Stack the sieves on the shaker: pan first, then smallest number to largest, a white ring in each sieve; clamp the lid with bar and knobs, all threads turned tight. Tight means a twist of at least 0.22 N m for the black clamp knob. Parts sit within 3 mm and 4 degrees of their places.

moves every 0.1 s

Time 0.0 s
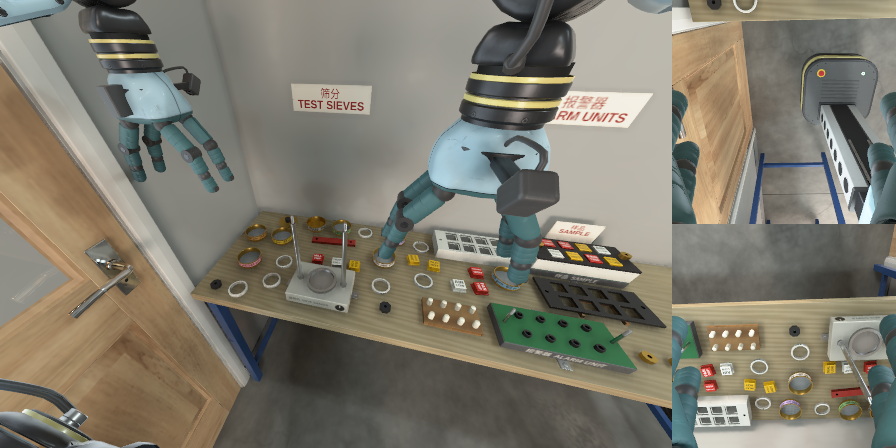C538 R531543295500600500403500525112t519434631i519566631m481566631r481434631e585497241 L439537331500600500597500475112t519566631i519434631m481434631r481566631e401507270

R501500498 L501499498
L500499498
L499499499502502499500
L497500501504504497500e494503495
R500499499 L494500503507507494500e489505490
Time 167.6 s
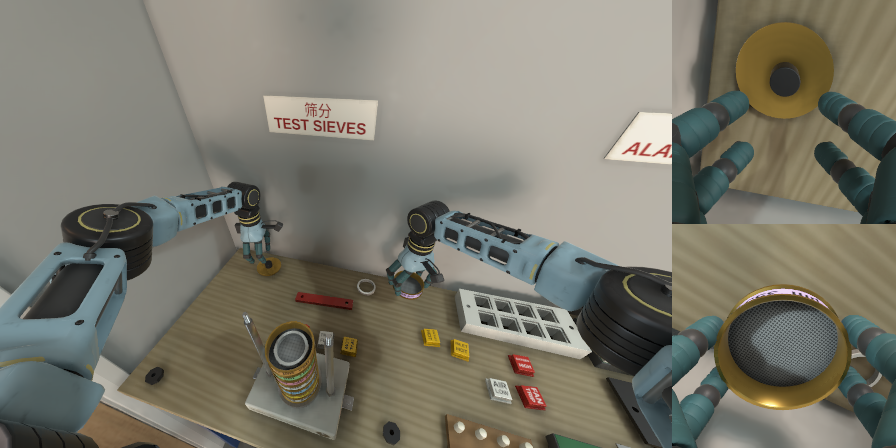C538 R549624347500600500404500471068t519457631i519541631m481541631r481457631e585556280 L437632381500600500501500400041t518528631i519471631m481472631r481529631e417555310

R471448475500493500500t500510500i500484499m500484499r500515499e504471497
R466451471500493500500
R464453469499493501500
R463454469499492501500
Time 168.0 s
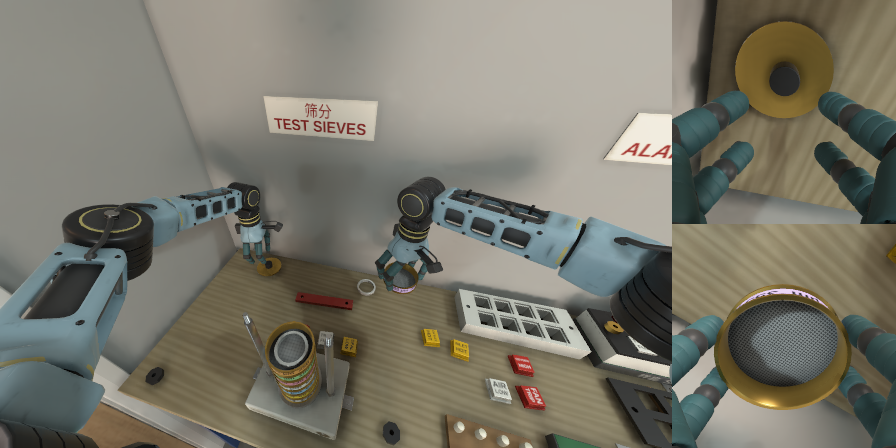C538 R538607338500600501407501463068t519457631i519542631m481541631r481457631e587546278 L437632381500600500501500400041t518528631i519471631m481472631r481529631e417556310

R463454469499492501500t499511500i500483499m500483499r500517499
R463454469499492500500
R463454469499492500500e485477500
R462455469499492500500e482477500
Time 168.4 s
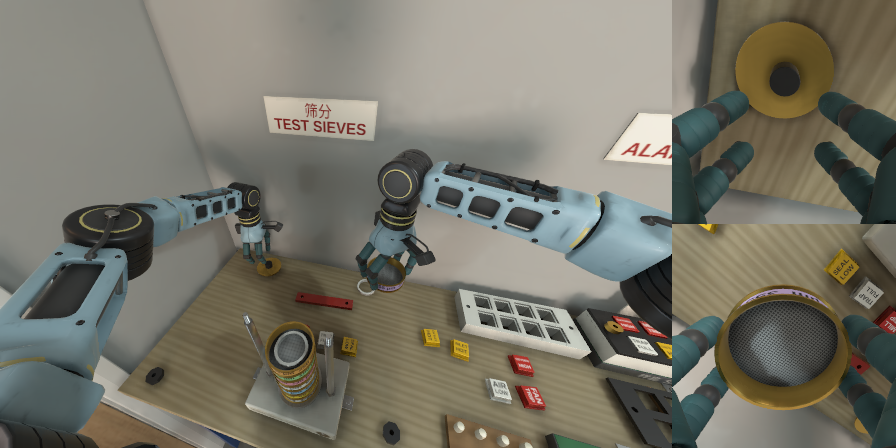C538 R525590328500600501411500454068t519457631i519542631m481542631r481457631e583538278 L437632381500600500501500400041t518528631i519471631m481472631r481529631e417556310

R461456468500492500500e480478500
R459459466500492500500e477480500
R458464464499492500500e475481500
R456469463499492501500
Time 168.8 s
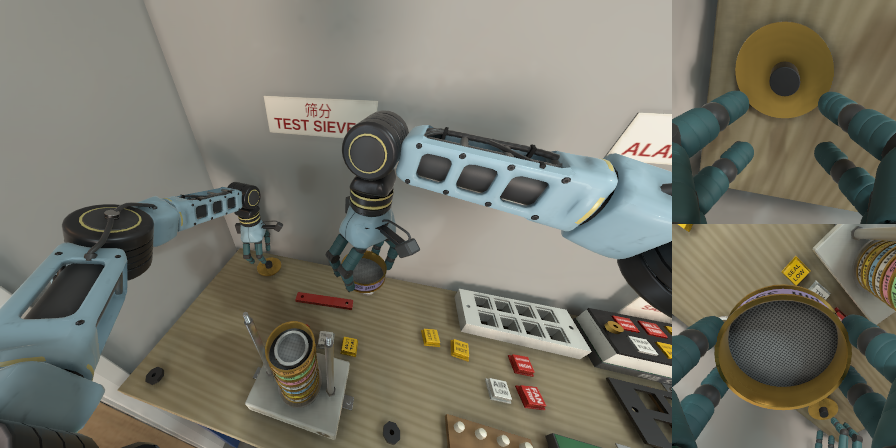C538 R510575316500600501416501445068t519457631i519542631m481542631r481457631e576530278 L437632381500600500501500400041t518528631i519471631m481472631r481529631e417556310

R453476462499493501500
R451483460500493501500
R451492459500494500500e465491500
R453502461500494501500e466494500
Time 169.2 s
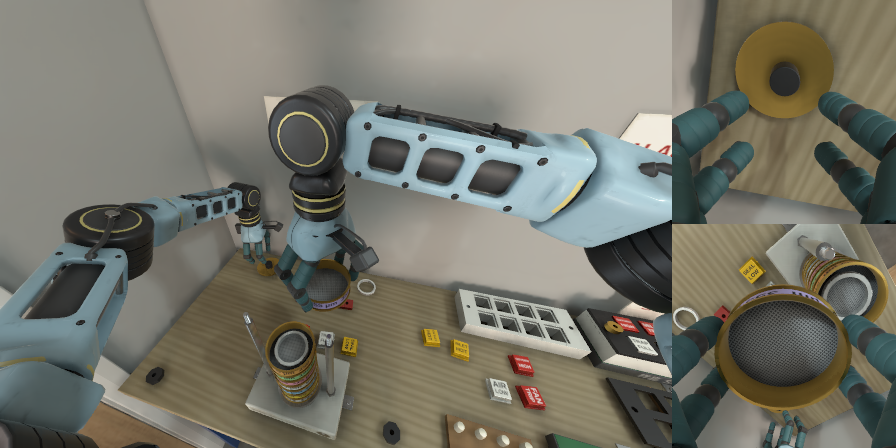C538 R493569303500600501421500438068t519457631i519542631m481542631r481457631e564526278 L437632381500600500501500400041t518528631i519471631m481472631r481529631e418556310

R462517467
R472529475
R485537486
R494537493
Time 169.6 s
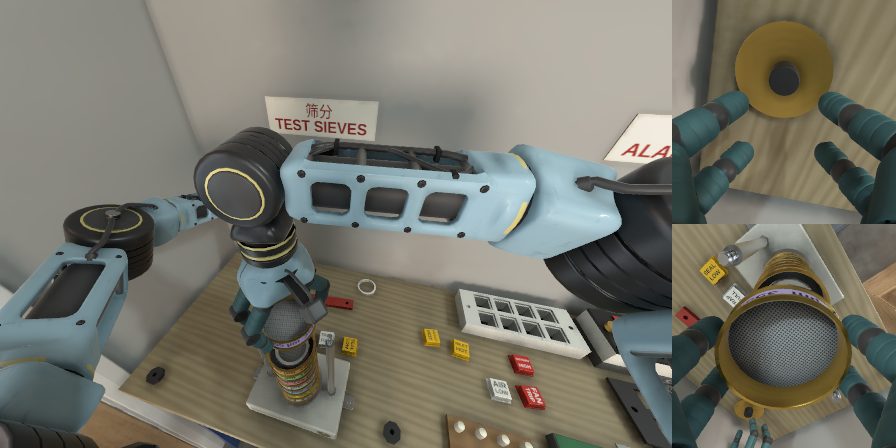C538 R482578294500600500423500436068t519457631i519542631m481542631r481458631e557527279 L437632381500600500501500400041t518528631i519471631m481472631r481529631e418556310

R499532497500499500500
R500526498
R500515498
hold
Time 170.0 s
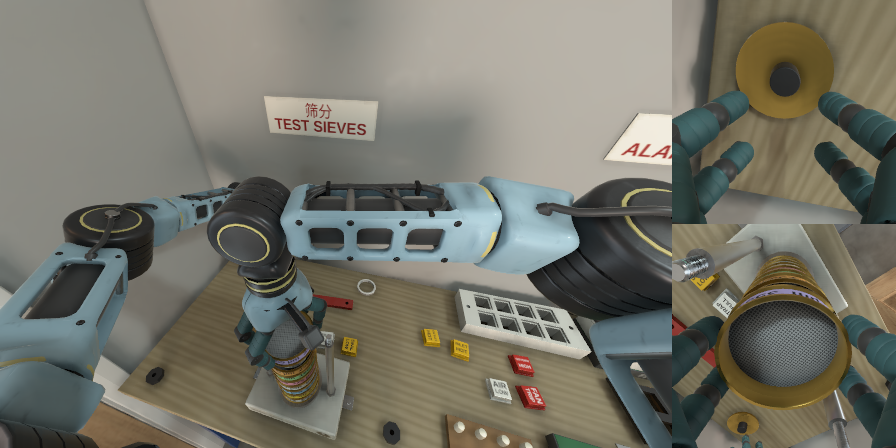C538 R481588293500600500424500435068t519457631i519542631m481542631r481458631e556532281 L437632381500600500501500400041t518528631i519471631m481472631r481529631e418556310

hold
hold
hold
hold
R502504499e501498499
